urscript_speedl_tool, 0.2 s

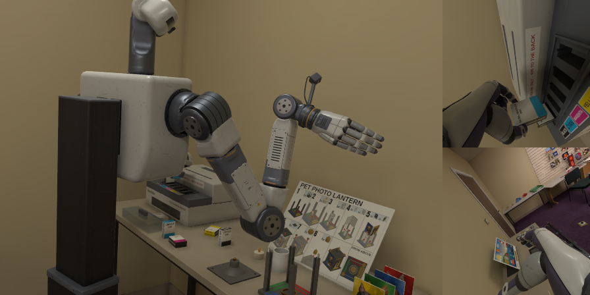R 387 108 1064, 93 36 10, 11 0 -99, 96, tips 15 -12 123, 21 106 124, 4 106 125, -13 107 122, -28 104 102. L -181 408 1948, -51 50 70, -81 -1 -58, 27, tips 14 -18 124, 15 -76 125, 6 -45 63, -10 -42 56, -22 -41 51. Base. Camera 632, 1 15 99, 100 -7 0

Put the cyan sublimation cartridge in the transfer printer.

speedl(in_tool([0.000, 0.000, 0.000, 0.00, 0.00, 0.00]), a=5) # right
rq_move(0) # right
set_thumb([0.000, 0.000, 0.000]) # right
set_index([0.000, 0.000, 0.000]) # right
set_middle([0.000, 0.000, 0.000]) # right
set_ring([0.000, 0.000, 0.000]) # right
set_little([0.000, 0.000, 0.000]) # right
speedl(in_tool([0.050, -0.017, 0.108, -0.01, -0.15, -0.03]), a=5) # left
rq_move(223) # left
set_thumb([0.000, 0.000, 0.000]) # left
set_index([0.000, 0.000, 0.000]) # left
set_middle([0.000, 0.000, 0.000]) # left
set_ring([0.000, 0.000, 0.000]) # left
set_little([0.000, 0.000, 0.000]) # left
set_base([0.000, 0.000, 0.00])
